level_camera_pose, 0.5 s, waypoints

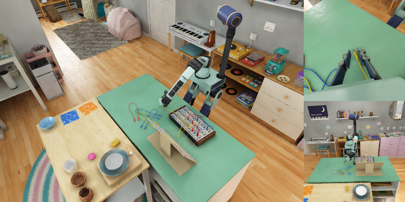R 26 1301 1353, -10 74 66, 99 0 16, 29. Base. Camera 1342, -4 68 73, 100 6 0
R506825588490574566599500516029 B500500500

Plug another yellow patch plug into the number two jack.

R507830588488565575599499516029
